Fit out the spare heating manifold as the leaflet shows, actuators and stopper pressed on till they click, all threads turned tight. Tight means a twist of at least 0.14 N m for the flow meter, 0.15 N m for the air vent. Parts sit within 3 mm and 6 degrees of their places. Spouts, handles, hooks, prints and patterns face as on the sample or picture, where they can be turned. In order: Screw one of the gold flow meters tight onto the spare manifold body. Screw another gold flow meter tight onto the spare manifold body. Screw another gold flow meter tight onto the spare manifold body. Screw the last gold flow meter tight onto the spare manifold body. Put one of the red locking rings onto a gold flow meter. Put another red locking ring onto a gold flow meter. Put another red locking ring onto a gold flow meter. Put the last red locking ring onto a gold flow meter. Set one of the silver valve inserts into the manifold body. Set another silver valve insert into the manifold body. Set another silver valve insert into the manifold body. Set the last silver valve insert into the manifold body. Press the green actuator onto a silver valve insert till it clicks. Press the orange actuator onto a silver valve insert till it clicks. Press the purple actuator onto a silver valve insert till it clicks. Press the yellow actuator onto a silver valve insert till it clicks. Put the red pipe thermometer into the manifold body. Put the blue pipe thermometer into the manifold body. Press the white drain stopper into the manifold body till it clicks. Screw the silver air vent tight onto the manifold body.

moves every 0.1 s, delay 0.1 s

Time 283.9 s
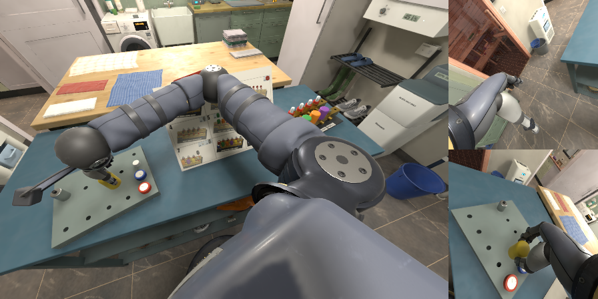C552 R416600301500600500413499548030t515524624i525569626m506567625r490541558l478541552e494554345 L359571175500600500596500473096t515512623i521394624m504394625r488393622l472396602e446520118 E455552

R548485526500494500500t505540483i496478492r500501499l500501499
R547485526499494499500
R546486526500493499500e562492513
R546486526500493499500r499501499e566492508
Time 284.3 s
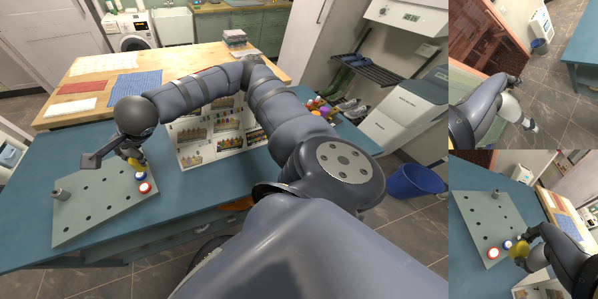C552 R437594313499600500408500540030t515524624i523569625m505567625r490542556l478542551e518551355 L359571175500600500596500473096t515512623i521394624m504394625r487393622l472396602e446520118 E455552

R547486526500494499500e567494502
R547487526500494500500e568496495
R547486526500494500500
R547486526499494500500
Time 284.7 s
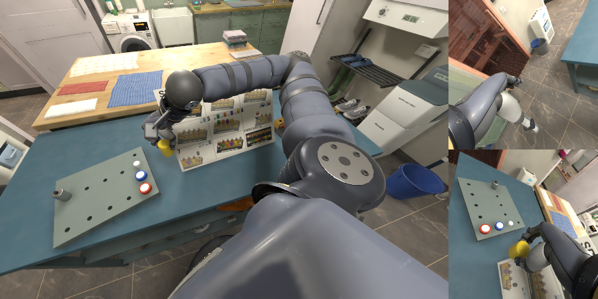C552 R455590323500600501405500532030t515524624i523569625m505567625r490543556l478542551e548550356 L359572175500600500596500473096t515512623i521394624m504394625r487393622l472396602e446520118 E455552

R547487526499495499500
R547489526500496499500
R548491524
R550494523
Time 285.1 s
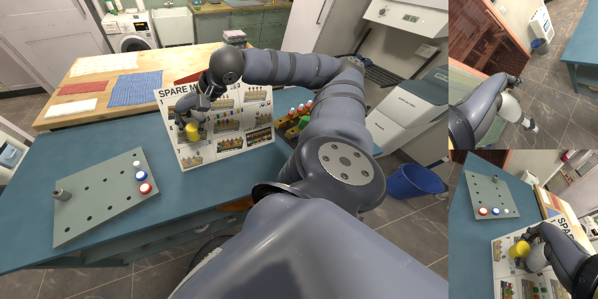C552 R478584335500600500403500525030t515524624i523569625m505567625r490543556l478542551e576549346 L359572175500600500596500473096t515512623i521394624m504394625r488393622l472396602e446520118 E455552

R550496522500502500500
R551498522500504500500
R551500521500506499500e539505456
R551502520500507499500e533508456 Le500503499
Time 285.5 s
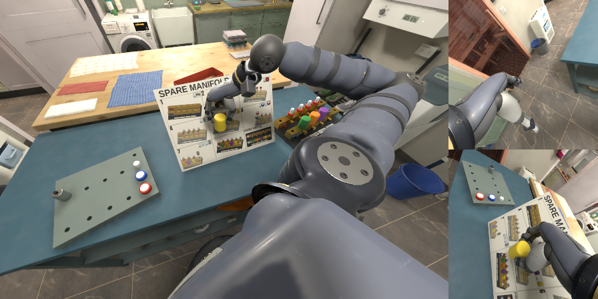C552 R497582344499600500404499527030t515524624i523569625m505567625r490543556l478542551e598550329 L359572175500600500596500473096t515512623i521394624m504394625r488393622l472396602e446520118 E455552

R551502520500508500500t504540483e527508456
R552502520500509500500
R552503519500510499500
R551503519500511499500
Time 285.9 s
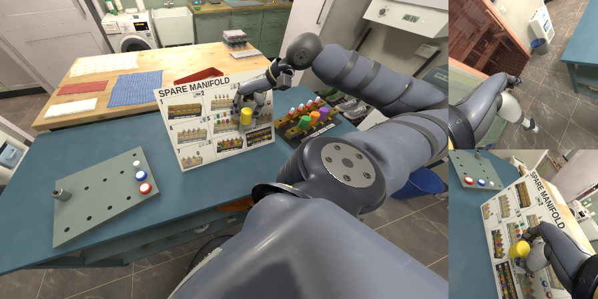C552 R522583353499600500409499540030t515524624i523569625m505567625r490543556l478542551e611553309 L359572175500600500596500473096t515512623i521394624m504394625r488393622l472396602e445520118 E455552

R551502519500511499500e511506467
R551501520500510499500e509507471
R551501520500510500500e506506476
R551500520500511500500e504503480 Le500499501
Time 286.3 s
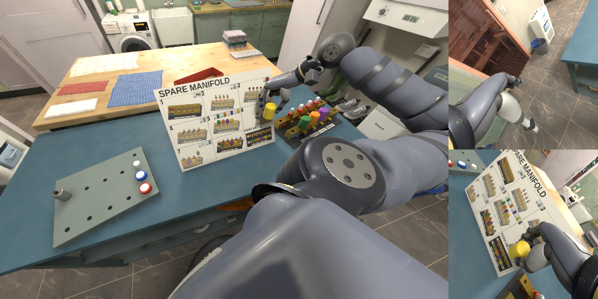C552 R545584362500600500416500554030t515524624i523569625m505567625r490543556l478542551e616555294 L359572175500600500596500473096t515512623i521394624m504394625r488393622l472396602e445520118 E455552

R551499521500511499500e503502485
R551499521500511499500e502500489
R551500521500511500500t503540483e501502493
R550499521500511500500
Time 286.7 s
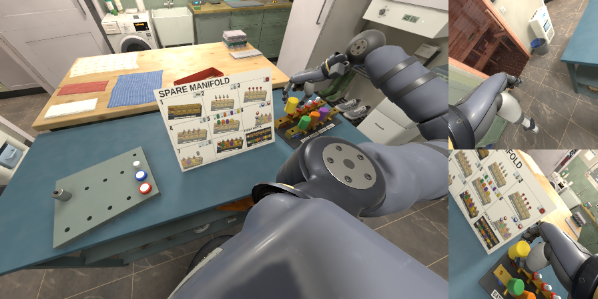C552 R567584371500600500426500568030t515524624i523569625m505567625r490543556l478542551e618556287 L359572175500600500596500473096t515512623i521394624m504394625r488393622l472396602e446520118 E455552

R550501522500511499500
R551503522500510499500
R550504522501508499500
R550505522501507499500
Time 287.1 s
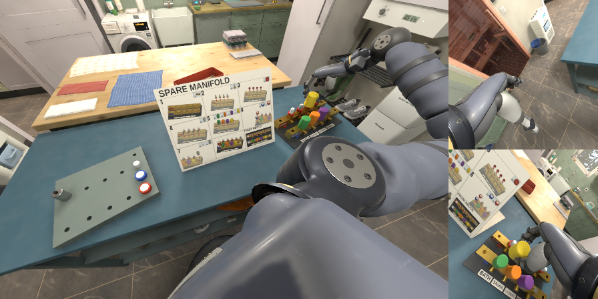C552 R589585380499600499438500578030t514524624i523569625m505567625r490543556l478542551e618556287 L359572175500600500596500473096t515512623i521394624m504394625r487393622l472396602e446520118 E455552

R550506522500507499500
R549508521500507500500
R546511520500507500500
R542514518501506499500
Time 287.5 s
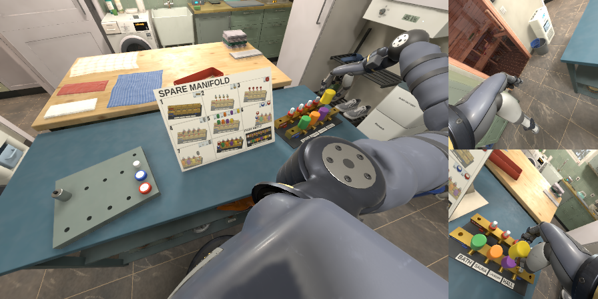C552 R611588389499600500446500584030t514524624i523569625m505567625r490543556l478542551e617555294 L359572175500600500596500473096t515512623i521394624m504394625r488393622l472396602e446520118 E455552

R534517515501504499500
R526519512500503499500
R517521507500502499500
R509520504
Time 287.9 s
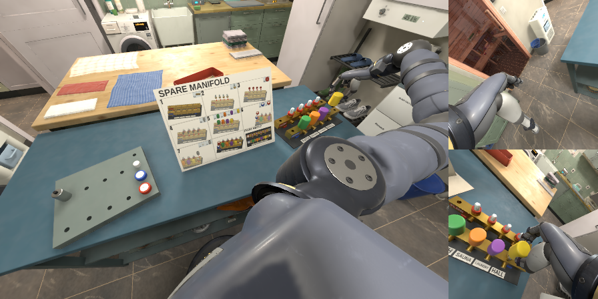C552 R625596395499600499451500587030t514524624i523569625m505567625r490543556l478542551e614556302 L359572175500600500596500473096t515512623i521394624m504394625r487393622l472396602e446520118 E455552

R503515502
R500509500
R500505500500501500500
R500503500
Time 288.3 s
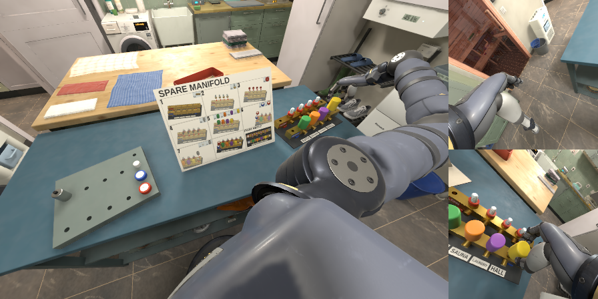C552 R626602396500600500452500587030t514524624i523569625m505567625r490543556l478542551e613558303 L359572175500600500596500473096t515512623i521394624m504394625r488393622l472396602e446520118 E455552

hold
hold
hold
R499501500
R499502500
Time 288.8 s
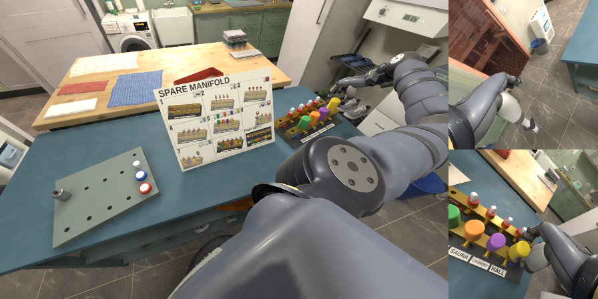C552 R626602396500600500452500588030t514524624i523569625m505567625r490543556l478542551e613559303 L359572175500600500596500473096t515512623i521394624m504394625r487393622l472396602e446520118 E455552

R500503500
R500505499
R500507499
R500509500
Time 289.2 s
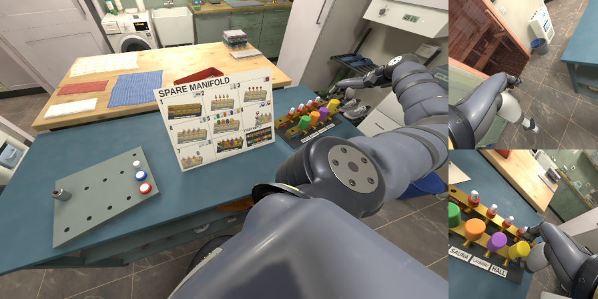C552 R626604396500600500452500588030t514524624i523569625m505567625r490543556l478542551e613559303 L359572175500600500596500473096t515512623i521394624m504394625r488393622l472396602e446520118 E455552

R500510500
R500509500
R500507500
R500505500
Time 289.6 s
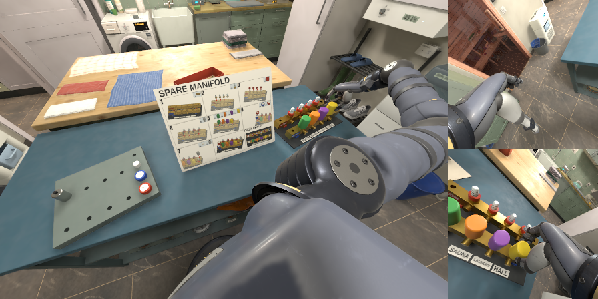C552 R626608396500600500452500588030t514524624i523569625m505567625r490543556l478542551e613561303 L359572175500600500596500473096t515512623i521394624m504394625r488393622l472396602e446520118 E455552

hold
hold
R500503499
R500507499
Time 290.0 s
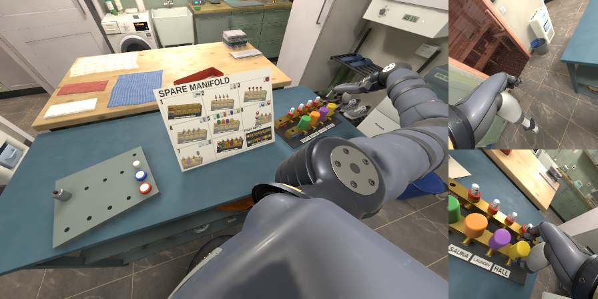C552 R626609396500600500452500588030t513524624i523569625m505567625r490543556l478542551e613561303 L359572175500600500596500473096t515512623i521394624m504394625r487393622l472396602e446520118 E455552

R500509499
R500511499
R501514499
R501517499t507540483i499479493
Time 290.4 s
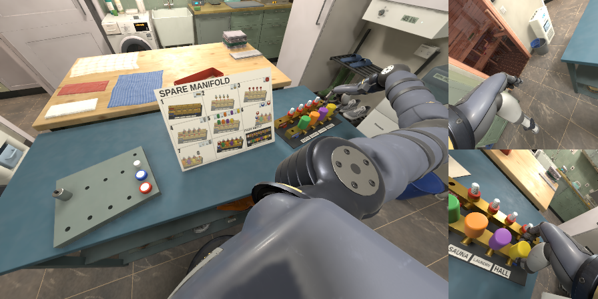C552 R626610397500600501453499588030t512524624i523569625m504567625r490543556l478542551e613562304 L359572175500600500596500473096t515512623i521394624m504394625r488393622l472396602e446520119 E455552

R501517498
hold
R501511499
R501505499
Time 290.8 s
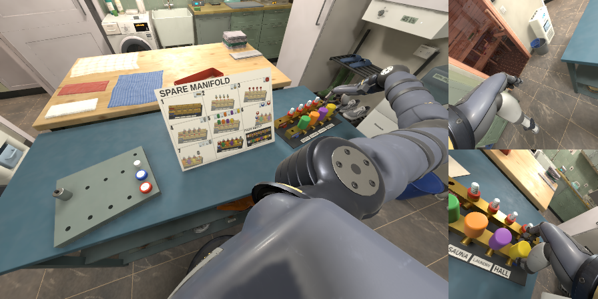C552 R626610397500600502453499588029t512524624i524568625m504567625r490543556l478542551e614562304 L359572175500600500596500473096t515512623i521394624m504394625r487393622l472396602e446520120 E455552

R500500500
R499497500
R499496499
hold
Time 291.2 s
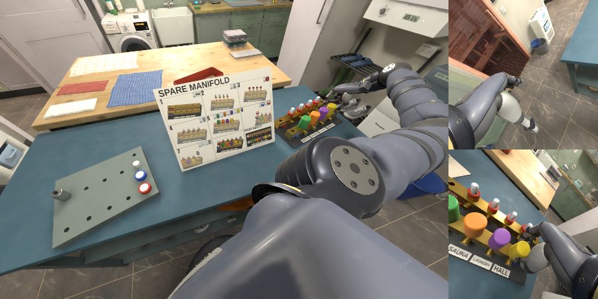C552 R626610396500600500452500588029t513524624i525568625m505567625r490543556l478542551e613561302 L358572175500600500596500473096t515512623i521394624m504394625r488393622l472396602e445520118 E455552

hold
R498498499t504532489i497484495m500486494
R499499500t501511498i499495499m500495499
Rt500499500i500501500m500501500
R499498499t500498500i501502500m500502500
R499492499t501498500i500503500m500503500
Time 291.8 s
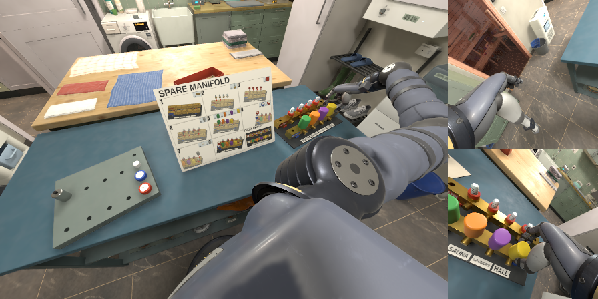C552 R626610396500600500452500588032t513522624i524570625m505568625r490543556l478542551e613561303 L359572175500600500596500473096t515512623i521394624m504394625r487393622l472396602e446520118 E455552

R498485499t501497500i500504500m500504500
R490479495500498500500t501491500i500509500m501510500r500499504l501498503
R480476490500496500500t501493500i499507500m501508500r500499503l500499503
R468476484500493500500t501497500i499504500r500498506l501498505
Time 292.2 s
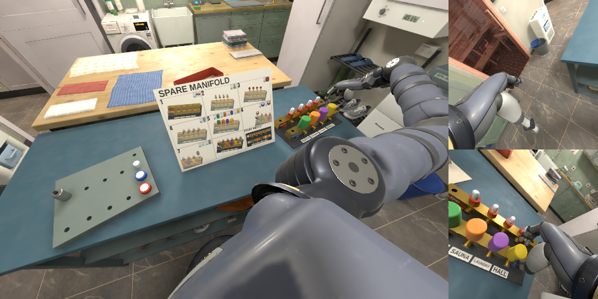C552 R624604395500600500451500587043t514517624i525575625m505575625r490542557l478541552e614560301 L359572175500600500596500473096t515512623i521394624m504394625r487393622l472396602e446520118 E455552

R458479479500491500500r500499504l500499503
R453484476500490500500
R451487475500490500500r500500502l500500502
R450489476500489501500r500500502e503502483
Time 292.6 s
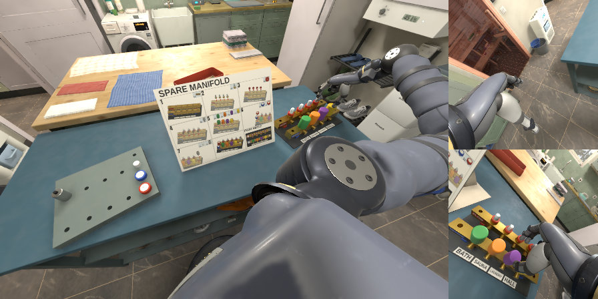C552 R608595387501600500441500581051t515514624i524579625m506579625r490541562l478540556e617558292 L359572175500600500596500473096t515512623i521394624m504394625r487393622l472396602e446520118 E455552

R450490476499489501500m501500500r500500502l501500502e502503487
R450491476499488501500r500500502e501503491
R450492475499488501500l501500501e501502492
R450493476500487501500r500500501e500500498
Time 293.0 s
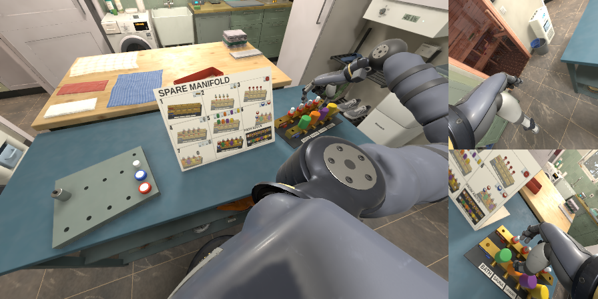C552 R589591378501600500430500572050t515514624i524579625m506579625r490541564l478539558e618558285 L359571175500600500596500473096t515512623i521394624m504394625r488393622l472396602e446520118 E455552

R450493476500485501500l500500501e500500501
R452494478500483501500e499500507
R454496480499481500500e498500514
R453496481499482500500e497501518
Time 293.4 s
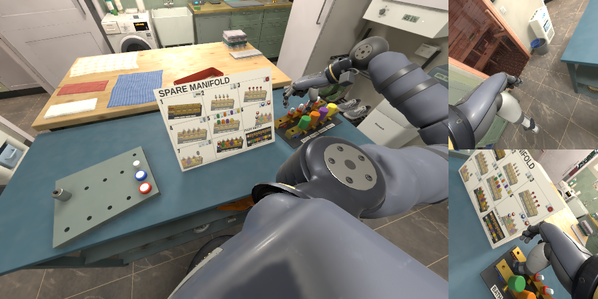C552 R565587366500600501415500553050t515514624i524579625m507579625r490541566l478539560e618558286 L359572175500600500596500473096t515512623i521394624m504394625r487393622l472396602e446520119 E455552

R450496481499484501500
R448497481500486501500
R447498482500487500500
R447498482500488500500
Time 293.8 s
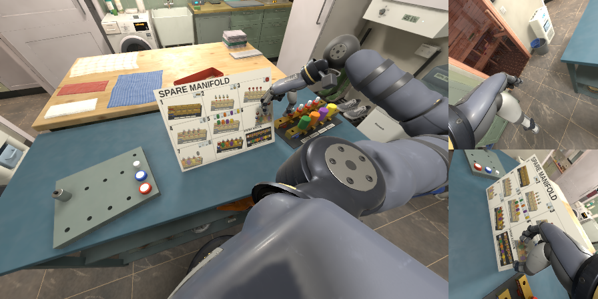C552 R544586357500600500405500530050t515514624i524579625m507579625r490541566l478539560e616558294 L359572175500600500596500473096t515512623i521394624m504394625r488393622l472396602e446520118 E455552

R447499483500490501500e487495535
R447499483500494501500e486496536
R447499483500496501500e481493539
R446499484500496501500e474494544
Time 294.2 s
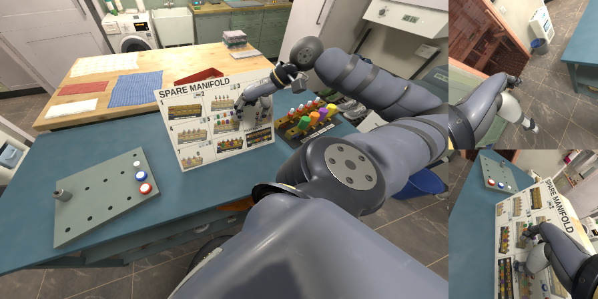C552 R520585350500600500401500516050t515514624i524579625m507579625r490541566l478539560e611555309 L359572175500600500596500473096t515512623i521394624m504394625r488393622l472396602e446520118 E455552

R446498485500496501500
R447501483500496500500
R448504480500497500500
R449506477500498501500
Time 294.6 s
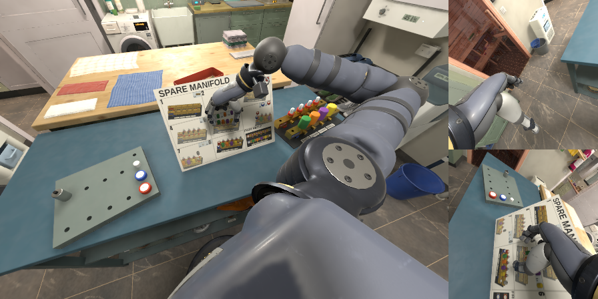C552 R497585343501600500400501510050t515514624i524579625m507579625r490541566l478539560e598551329 L359572175500600500596500473096t515512623i521394624m504394625r488393622l472396602e446520118 E455552

R451507475500499501500
R452509473
R453511472500501500500e445497531
R454513471500503500500e442496527
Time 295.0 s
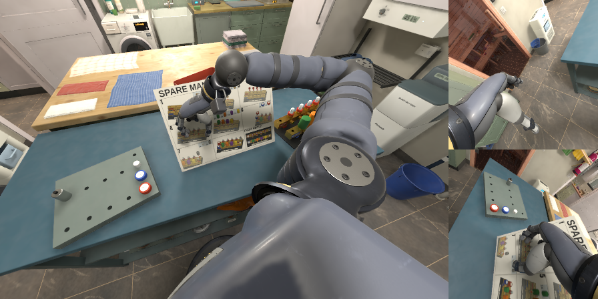C552 R475588332500600500400500508050t515514624i524579625m507579625r490541566l478539560e577550346 L359572175500600500596500473096t515512623i521394624m504394625r487393622l472396602e446520118 E455552

R455514470500503501500
R456515469500503501500
R457515469500504501500
R459516470500504500500
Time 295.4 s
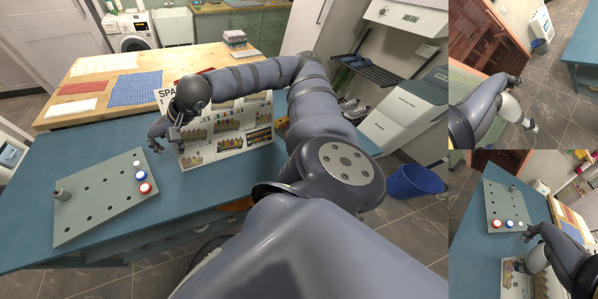C552 R456594319500600500401500511050t515514624i524579625m507579625r490541566l478539560e550549356 L359572175500600500596500473096t515512623i521394624m504394625r488393622l472396602e446520118 E455552

R462516472500504500500e440506499
R467515475500503501500e449506495
R473514479500503501500
R480514484
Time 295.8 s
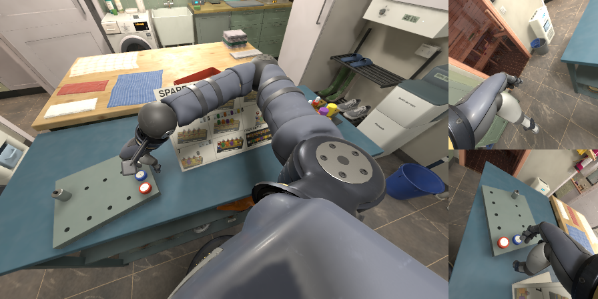C552 R441601308501600500401501517050t515514624i524579625m507579625r490541566l478539560e525552356 L359572175500600500596500473096t515512623i521394624m504394625r488393622l472396602e446520118 E455552

R486514489500502500500
R493511495
R498509499
R501505500
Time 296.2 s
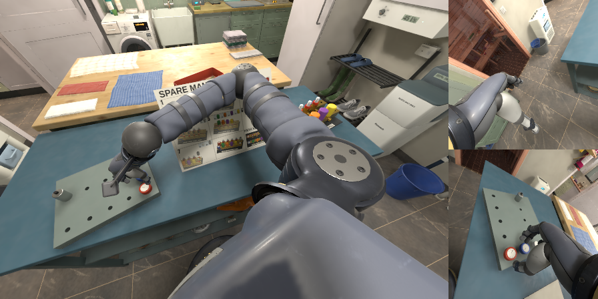C552 R432607301500600500402500520050t515514624i524579625m507579625r490541566l478539560e515557354 L359572175500600500596500473096t515512623i521394624m504394625r487393622l472396602e446520118 E455552

R501502500
hold
hold
R500505500
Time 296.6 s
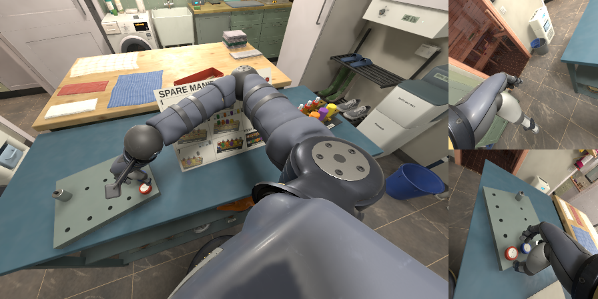C552 R432609301500600500402500520050t515514624i524579625m507579625r490541566l478539560e515558354 L359572175500600500596500473096t515512623i521394624m504394625r488393622l472396602e446520118 E455552

R500510500
R500516500
R500520500
R501520500e500508499
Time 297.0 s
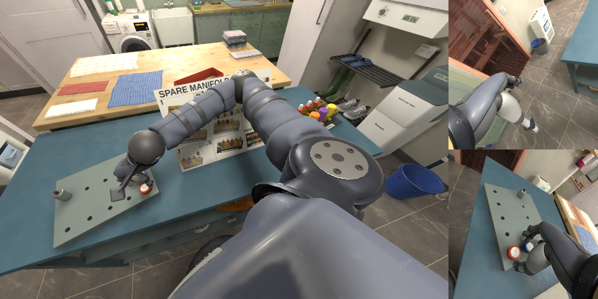C552 R432614301500600500402500520050t515514624i524579625m507579625r490541566l478539560e515560353 L359572175500600500596500473096t515512623i521394624m504394625r488393622l472396602e446520118 E455552

R500517500t500504500i500496500m500496500
R500512500t500505500i500495500m500495500
R501508500t500505500i500495500m500495500
R500504500t500504500i500495500m500495500
